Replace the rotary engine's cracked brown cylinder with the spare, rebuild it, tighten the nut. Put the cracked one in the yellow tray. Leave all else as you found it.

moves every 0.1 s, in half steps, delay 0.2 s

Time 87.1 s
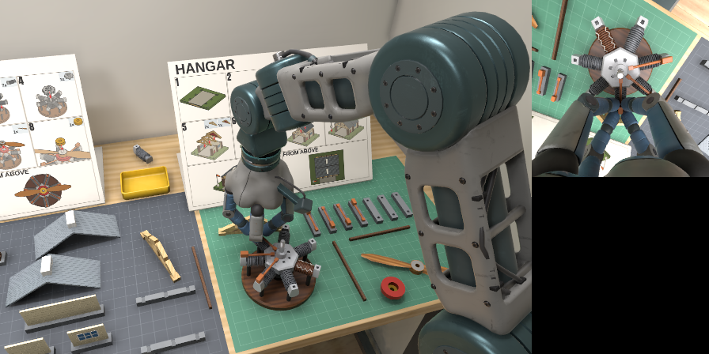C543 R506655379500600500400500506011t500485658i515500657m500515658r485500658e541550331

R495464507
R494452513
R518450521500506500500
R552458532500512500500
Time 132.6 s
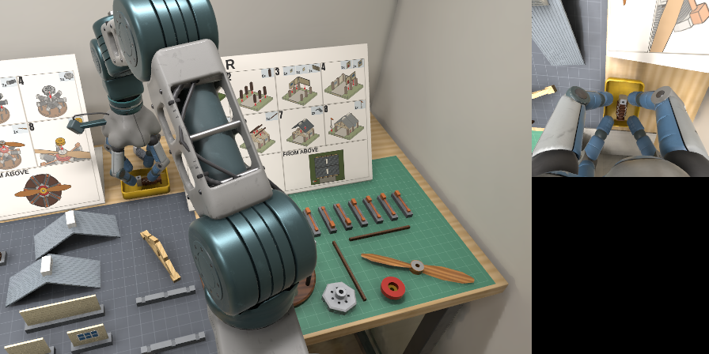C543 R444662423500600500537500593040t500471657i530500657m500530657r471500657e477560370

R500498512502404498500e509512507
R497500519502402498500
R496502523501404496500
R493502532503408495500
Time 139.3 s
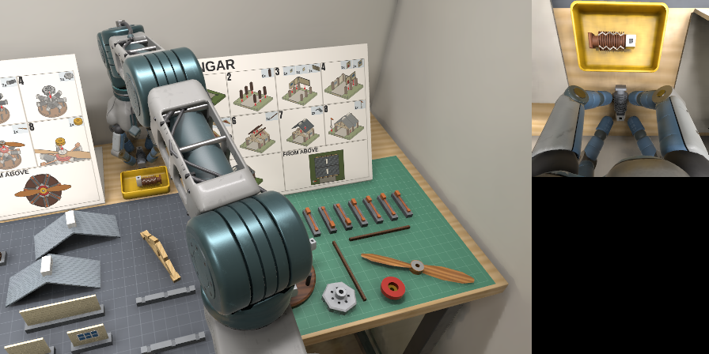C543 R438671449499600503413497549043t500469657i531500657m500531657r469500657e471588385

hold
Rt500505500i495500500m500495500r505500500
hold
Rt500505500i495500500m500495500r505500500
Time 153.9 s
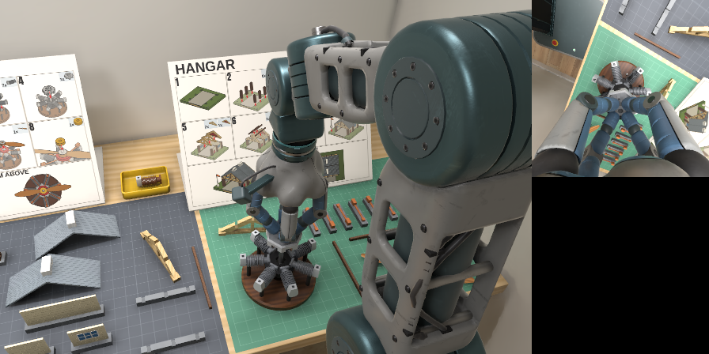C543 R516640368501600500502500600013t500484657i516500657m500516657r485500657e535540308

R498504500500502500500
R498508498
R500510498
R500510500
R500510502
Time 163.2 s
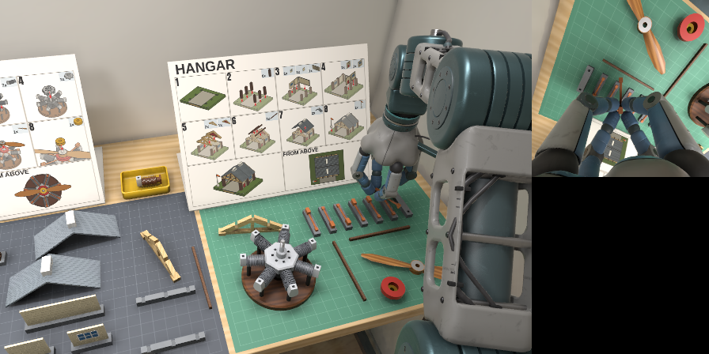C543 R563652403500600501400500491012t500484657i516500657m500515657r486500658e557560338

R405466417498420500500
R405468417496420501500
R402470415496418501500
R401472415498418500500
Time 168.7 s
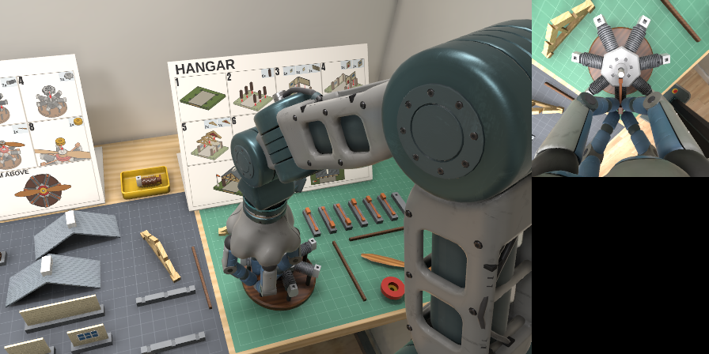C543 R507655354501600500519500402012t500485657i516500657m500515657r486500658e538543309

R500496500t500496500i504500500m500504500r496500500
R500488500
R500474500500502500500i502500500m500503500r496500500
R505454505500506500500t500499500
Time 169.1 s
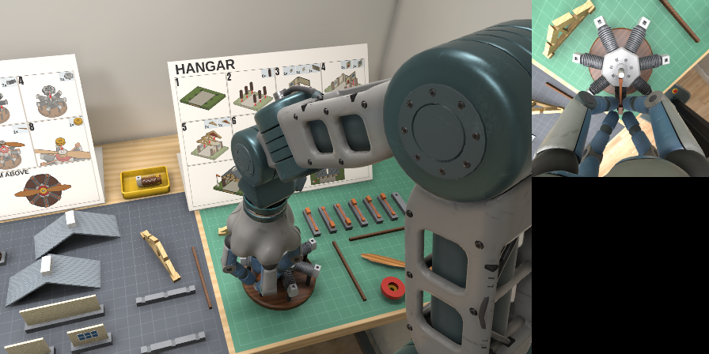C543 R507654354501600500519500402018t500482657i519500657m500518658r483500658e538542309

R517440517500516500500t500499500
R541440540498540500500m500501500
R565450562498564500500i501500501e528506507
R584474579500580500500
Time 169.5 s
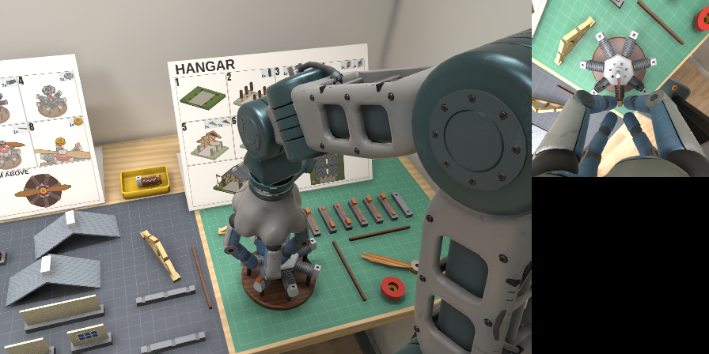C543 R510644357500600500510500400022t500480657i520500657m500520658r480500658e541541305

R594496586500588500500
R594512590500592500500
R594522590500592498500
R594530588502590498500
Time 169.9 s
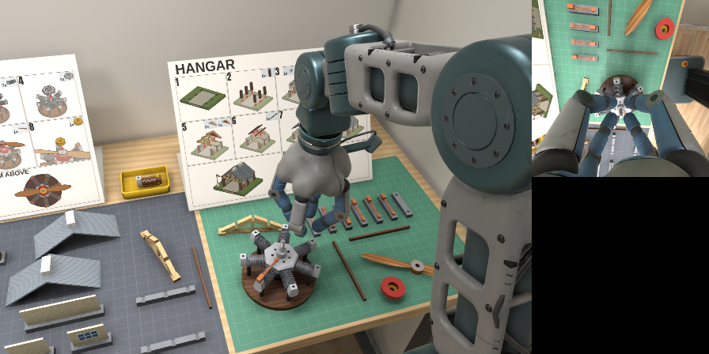C543 R527640374500600500452499412022t500480657i521500658m500521658r479500658e546543310

R592536588502588500500
R592542588502588500500
R592546586502588500500
R587548585502586498500
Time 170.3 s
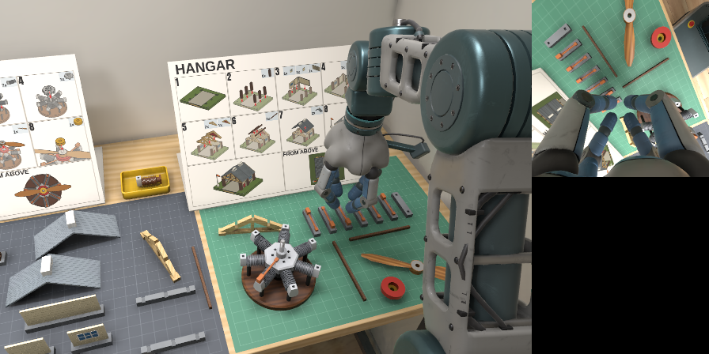C543 R547646392500600499408499461022t500480657i521500658m500521658r479500658e550549325

R585550581502582498500
R575550572502574498500
R563548560504562499500
R542542544504544499500
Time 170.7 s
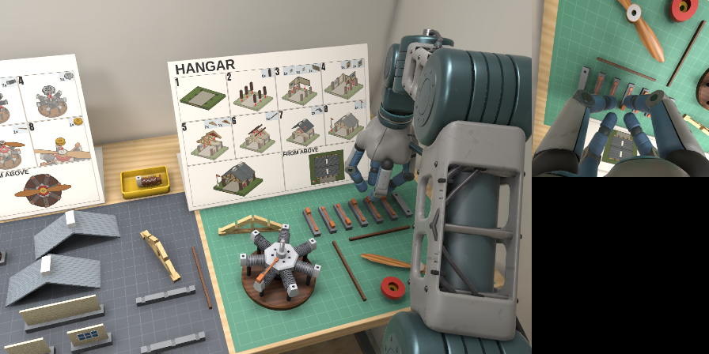C543 R566656410500600498402500521022t500480657i521500658m500521658r479500658e555562342

R525534528502526498500
R511520514502512498500
R501508504
hold
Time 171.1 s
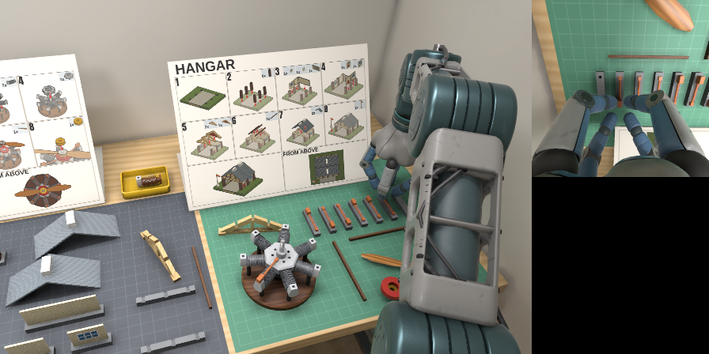C543 R574664418500600499412500548022t500480657i521500658m500521658r479500658e559575351

hold
hold
R500510500
R500518500500502500500
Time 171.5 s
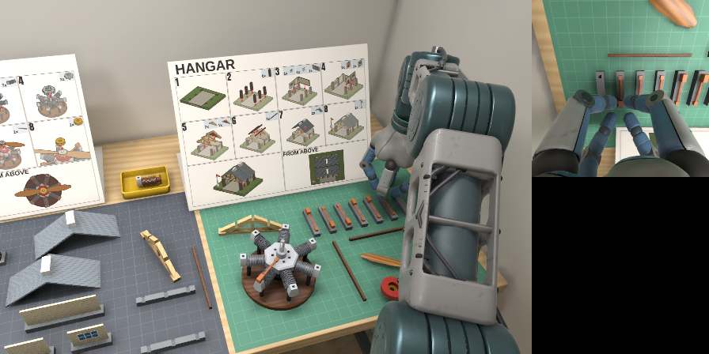C543 R574665418500600500413500549022t500480657i521500658m500521658r479500658e559575352

R500522500
R498518500t500504501i494500500m500494500r506500500
R500512500
R500506500t500505500i494500500m500494500r506500500
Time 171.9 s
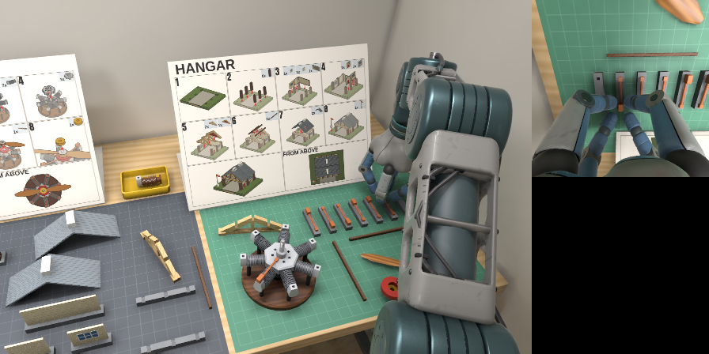C543 R574668418500600500413500550022t500480657i521500658m500521658r480500658e559577352

Rt500506499i494500499m500494499r507500499
R500502500t500502499i497500499m500498499r503500499
Rt500504498i494500497m500494497r506500497
Rt500503498
Rm500495497
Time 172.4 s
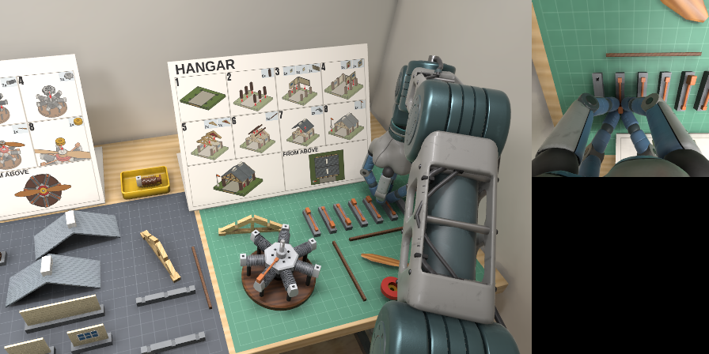C543 R574669418500600500413500550012t500484658i515500658m500515658r485500658e559577353

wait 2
R500492500
R498484498
R493470495500496500500
R484460489500492500500
R463454474500480500500e491454469
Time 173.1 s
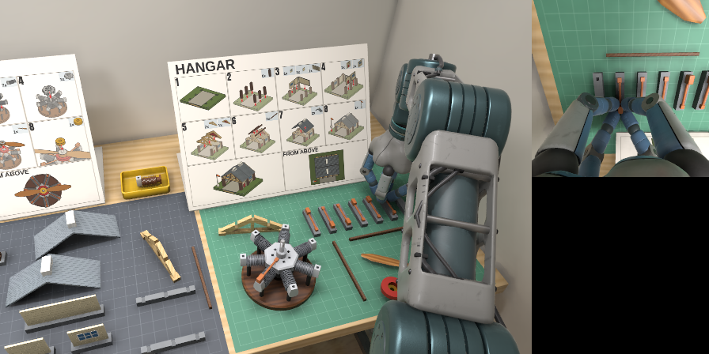C543 R574668418500600500413500550012t500484658i515500658m500515657r485500658e559577352

R438450458500468500500
R420446445500458500500
R406448437498452500500
R399450432498448500500
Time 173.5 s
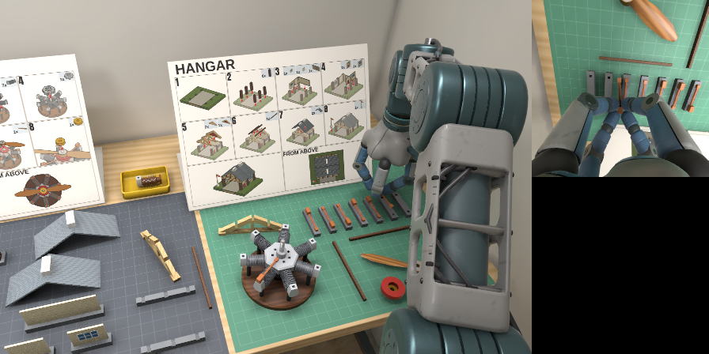C543 R567659413500600500407500537012t500484658i515500658m500515657r486500658e556567346

R397452430498448500500
R395454431498448502500
R393458429496446503500
R393462429496444501500
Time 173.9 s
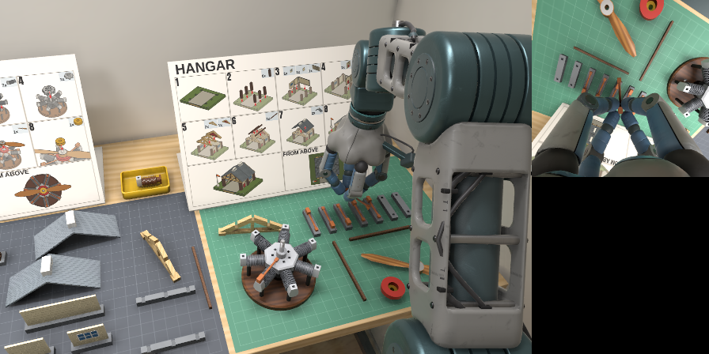C543 R546648399501600501400501501012t500484658i515500658m500515657r486500658e548553333

R391466429498444500500
R388474428498446500500
R388484428498446500500
R393504431498446500500
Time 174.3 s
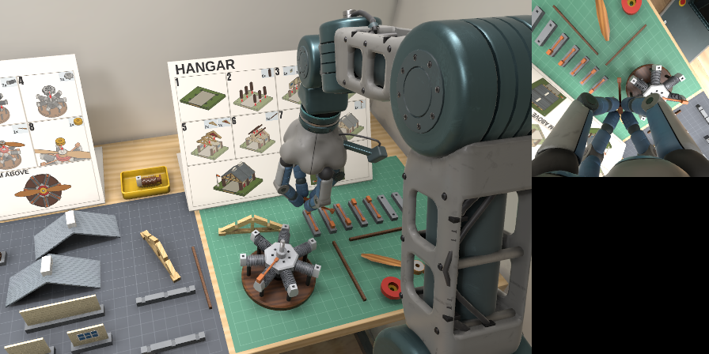C543 R524640384500600501407500462012t500484658i515500658m500515657r486500658e541545320

R404526437498452500500
R438548460498470500500e477510506
R475562482498486500500
R503556495
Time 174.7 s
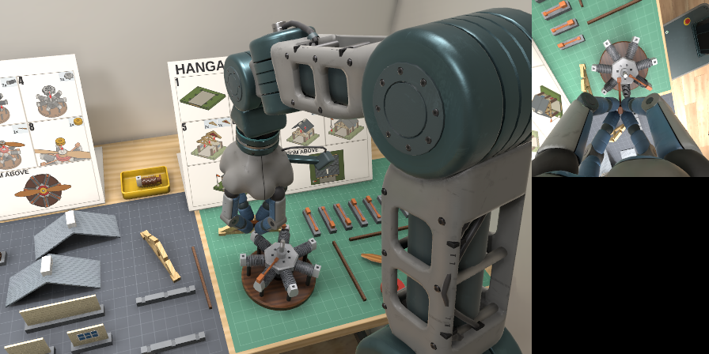C543 R502640369501600500428501430012t500484658i515500658m500515657r486500658e534542313

R512538500500500502500
R512518500
hold
hold
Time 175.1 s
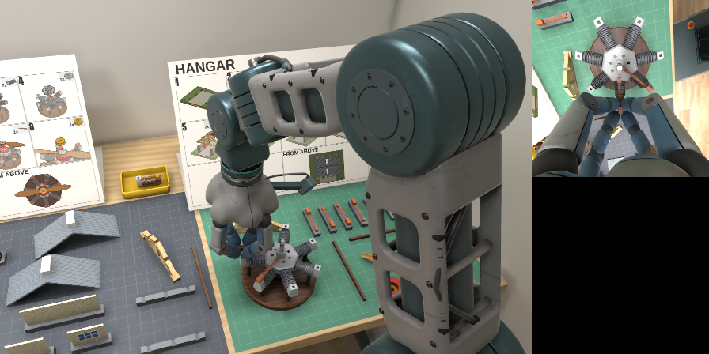C543 R499651366501600499433500426012t500484658i515500658m500515657r486500658e531545317

hold
R498504500500502500500
R498508502
R498508502500502500500
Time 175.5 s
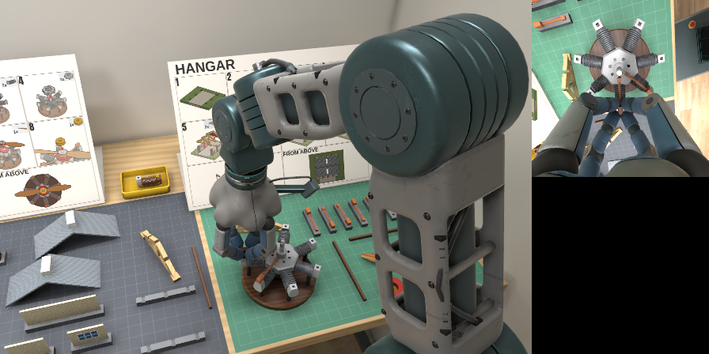C543 R500652366500600500433500426012t500484658i515500658m500515657r486500658e532545317

R500506500i494500497m500496499r506500497
R502506498
R500508500
R500508500
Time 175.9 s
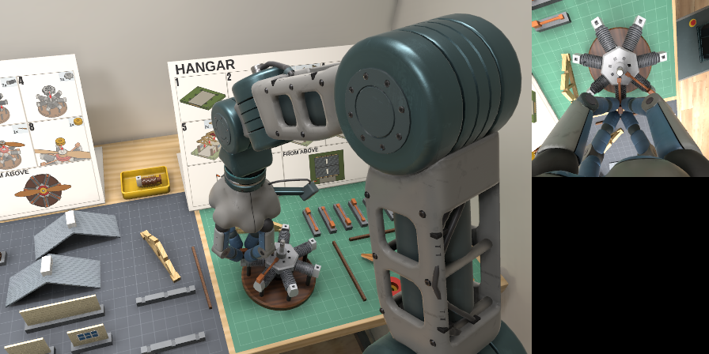C543 R500654367500600500432500427012t500484658i515500658m500515657r486500658e531545318

R500506500
hold
hold
hold
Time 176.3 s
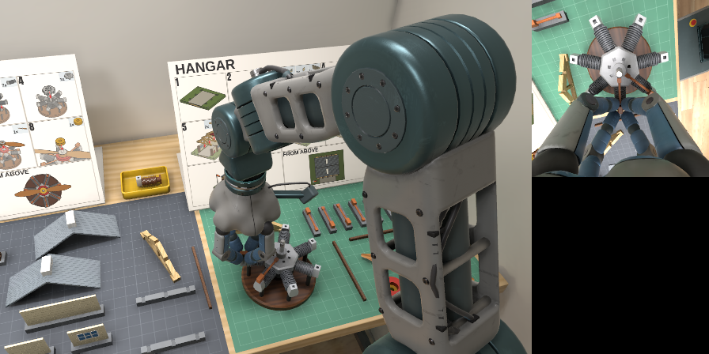C543 R500655367500600500432500427012t500484658i515500658m500515658r486500658e531546319

hold
R500500500t500501500i497500499m500498499r503500499
R500498500t500501500i501500500m500499500r501500500
Rt500498500i502500500m500502500r498500500
R500498500t500496500i504500500m500504500r496500500
R500488500t500494499i505500499m500506499r493500499
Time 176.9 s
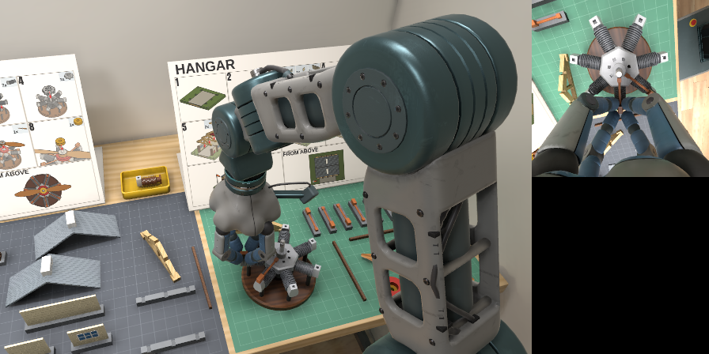C543 R500655367500600500432500427013t500484658i516500658m500516658r485500659e531546318

R502474502500502500500t500497499r495500499
R512456508500506500500t500499500i502500500m500502500
R526446520500516500500
R556454541500532500500
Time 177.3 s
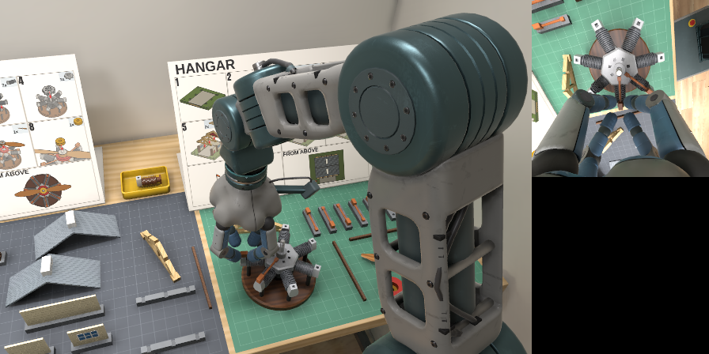C543 R500651367500600500431500428023t500479657i521500657m500521658r479500658e532545317

R581472561500546500500
R597492573498556500500r501500500
R604508576500560500500
R604522576500560500500
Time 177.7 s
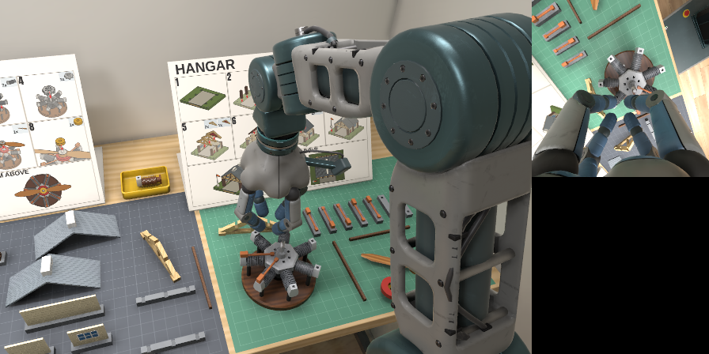C543 R513643377500600500414500448023t500479658i521500658m500521658r479500657e537544317

R604528576502558500500
R602534576502558498500
R600540574502558498500
R598544575502558500500
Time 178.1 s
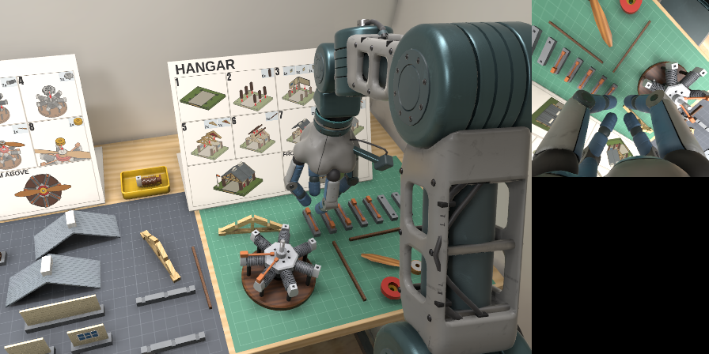C543 R536647393499600499401499490023t500479658i521500658m500521658r479500657e543549328

R595546571502556500500
R586546563502548498500
R570544553502540498500
R547540539502528500500
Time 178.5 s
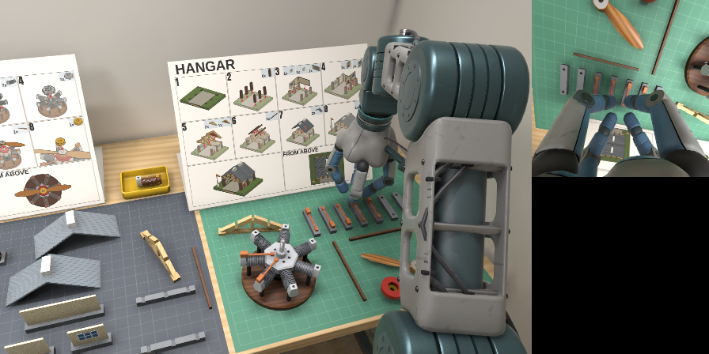C543 R557657408499600499405500531023t500479658i521500658m500521658r479500657e550560342

R530534523502518500500
R512518512
R501506504
hold
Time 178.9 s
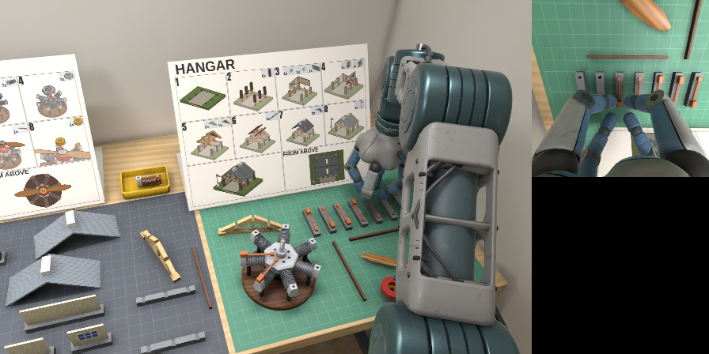C543 R566664415499600499413500549023t500479658i521500658m500521658r479500657e555571350

R498500500502500500500
hold
hold
R500508500
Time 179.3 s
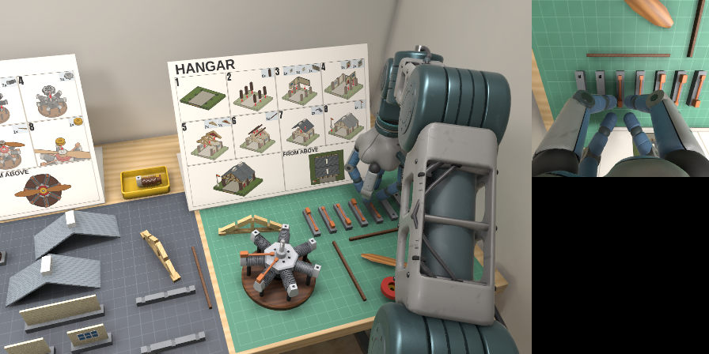C543 R566665416500600500413500549023t500479658i521500658m500521658r479500657e555571350

R500518500
R500522502
R500518502t500505500i494500500m500494500r505500500e507514503
R500512500
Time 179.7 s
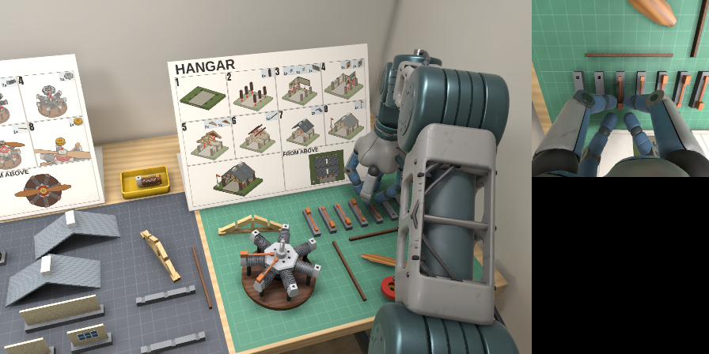C543 R566667416500600500413500549023t500479658i521500658m500521658r479500657e555572351

R502508498t500506500i494500500m500494500r505500500
Rt500506500i494500500m500494500r505500500
Rt500501500i499500499m500499499r505500500
Rt500503498i494500497m500494497r504500498
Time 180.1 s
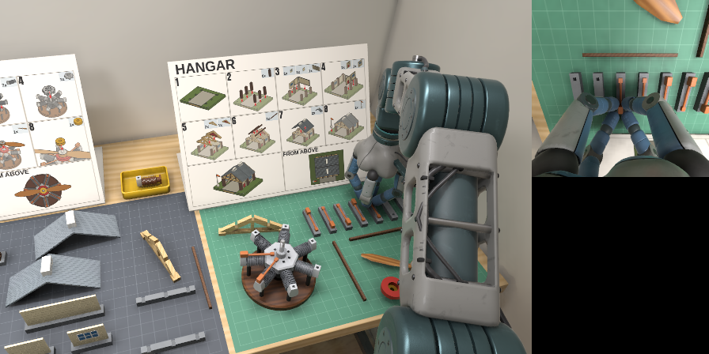C543 R566670416500600500413500549013t500484658i516500658m500516658r484500658e556574351

Rt500504497i493500496m500493496r504500497
hold
Rt500503498i494500497m500494497
hold
R500496500
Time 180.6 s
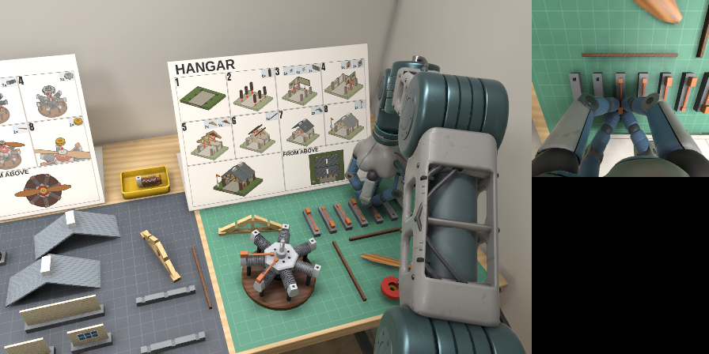C543 R566670416500600500413500549011t500485658i516500658m500515658r485500657e556574351

R500490500
R500478500
R498464500
R482458491500498500500
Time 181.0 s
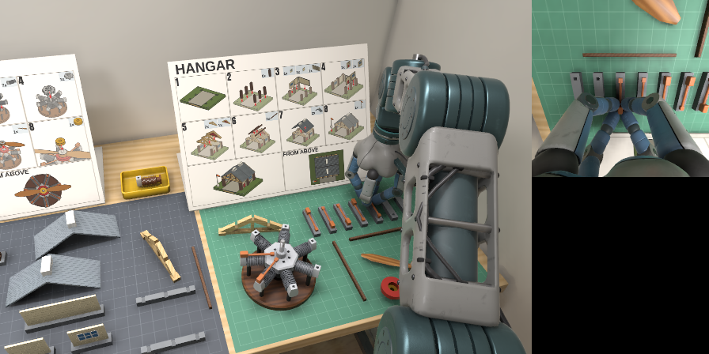C543 R566668416500600500413500549011t500485657i515500658m500515658r485500657e556573351

R457458475500492500500
R433456461500484500500
R414454450498480500500
R406454445498480500500
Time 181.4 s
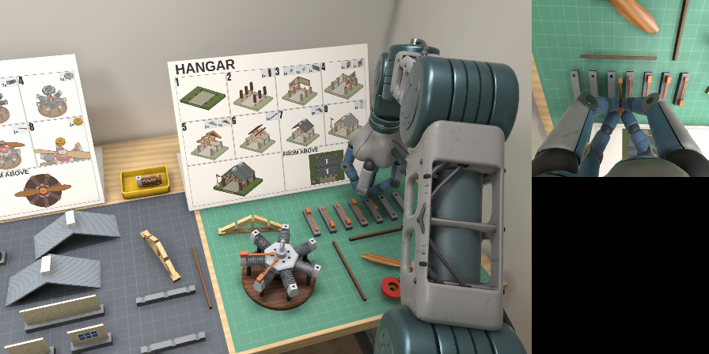C543 R560660412500600501411499545011t500485657i515500658m500515658r485500657e554567347

R401456444498478500500
R397460442498478500500
R395462443498478500500
R395464445498478500500
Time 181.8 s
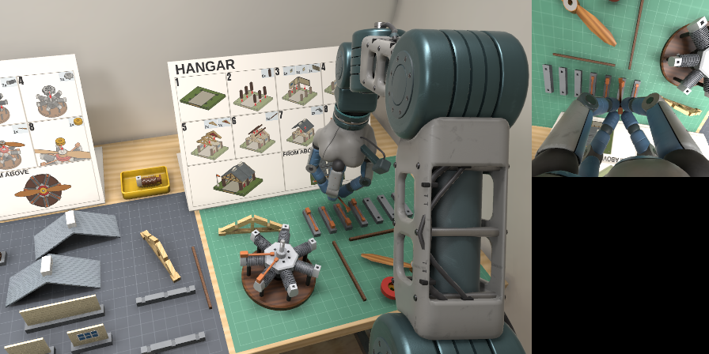C543 R540650401500600501405500530011t500485657i515500658m500515658r485500657e545555337

R393468445498476500500
R395476445498476502500e470482465
R398488446498478502500e471490472
R424512458498484500500
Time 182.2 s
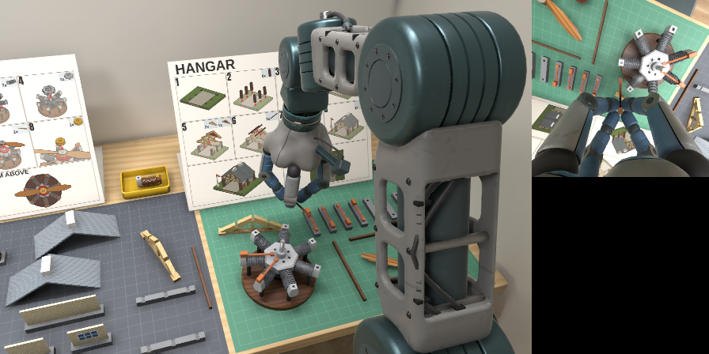C543 R518643389500600501401500514011t500485657i515500658m500515658r485500657e536547327

R457542475498490500500
R488552488
R507542491
R509524490
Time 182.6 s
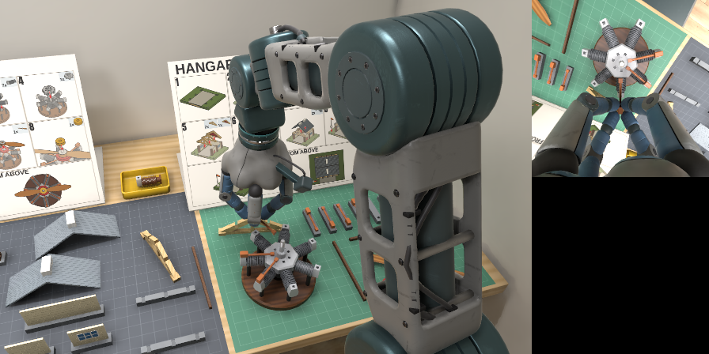C543 R504648381500600500400500504011t500485657i515500658m500515658r485500657e530546323

hold
hold
R500500500
hold
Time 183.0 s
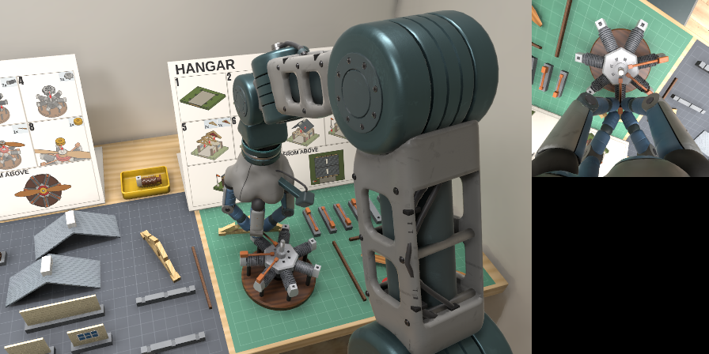C543 R505652379499600500400499504011t500485657i515500658m500515658r485500657e530547325

hold
R500504500
R500506500
R500508500
R500508500
R500508500
R500506500
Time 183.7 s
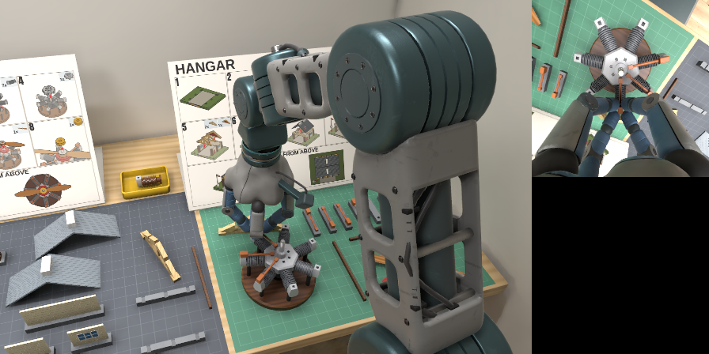C543 R505653379499600500400499504011t500485657i515500658m500515658r485500657e530548325

R500506500
R500506500500500502500
hold
hold
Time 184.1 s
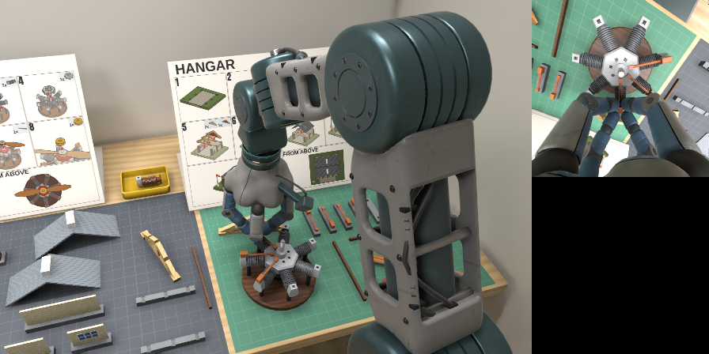C543 R505655379499600499400499504011t500485657i515500658m500515658r485500657e530548326

hold
hold
R500498500t500501500i497500499m500497499r502500499
Rt500501500i499500500m500501500r499500500
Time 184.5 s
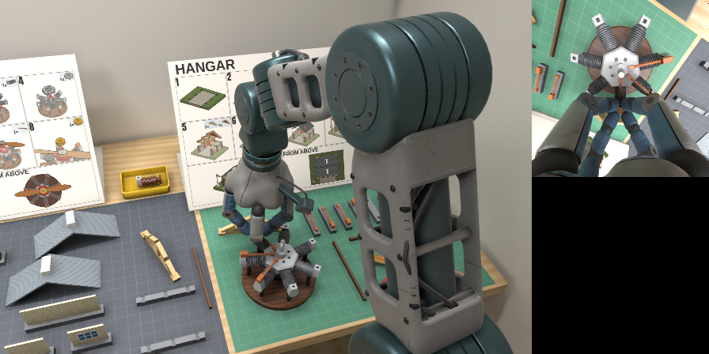C543 R505655379498600500400498504011t500485657i515500658m500515658r485500657e530548326

R500498500t500498500i502500500m500502500r498500500
R500496500t500496500i504500500m500504500r496500500
R500488500t500495500i504500500m500504500r496500500
R502480502t500497500i504500500m500504500
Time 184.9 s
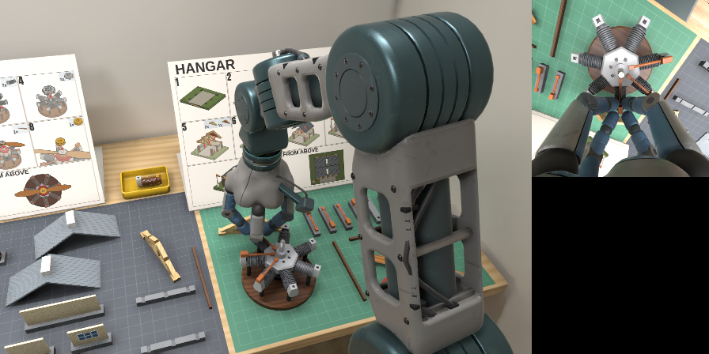C543 R505655379498600500400498504015t500483658i517500658m500517658r483500657e530548326

R513474508498504500500
R530474519498508498500i501500499r499500500
R555486535500514498500
R575502548502518500500
